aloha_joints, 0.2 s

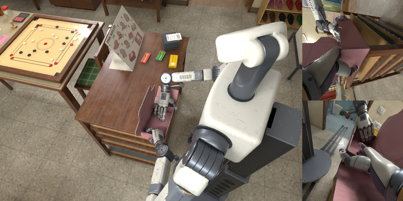R joints 14 29 -33 83 81 -81 -77, 373 -134 825, -24 14 -96, -12 98 17, 58, tips 77 59 92, 26 143 97, 3 121 125, -13 114 120, -38 119 89. L joints 13 45 -77 114 -34 -36 18, 375 83 849, 69 10 -72, -21 98 -6, 7, tips 19 -37 123, 22 -59 125, 4 -60 123, -13 -60 120, -28 -59 109. Torso joints 850. Base. Camera 83 432 1965, 32 -44 -84, -86 -50 -7
[0.228, 0.787, -1.339, 1.981, -0.602, -0.623, 0.311, 0.08, 0.019, -0.037, 0.123, 0.022, -0.059, 0.125, 0.004, -0.060, 0.123, -0.013, -0.060, 0.120, -0.028, -0.059, 0.109, 0.238, 0.512, -0.578, 1.450, 1.417, -1.405, -1.352, 0.60, 0.077, 0.059, 0.092, 0.026, 0.143, 0.097, 0.003, 0.121, 0.125, -0.013, 0.114, 0.120, -0.038, 0.119, 0.089, 0.850, 0.000, 0.000, 0.000]

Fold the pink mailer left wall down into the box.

[0.216, 0.783, -1.327, 1.967, -0.632, -0.610, 0.329, 0.00, 0.021, -0.055, 0.116, 0.020, -0.046, 0.120, 0.004, -0.055, 0.121, -0.012, -0.058, 0.120, -0.027, -0.058, 0.109, 0.245, 0.507, -0.584, 1.436, 1.413, -1.412, -1.346, 0.58, 0.077, 0.059, 0.092, 0.026, 0.143, 0.097, 0.003, 0.117, 0.127, -0.014, 0.111, 0.121, -0.038, 0.119, 0.089, 0.850, 0.000, 0.000, 0.000]
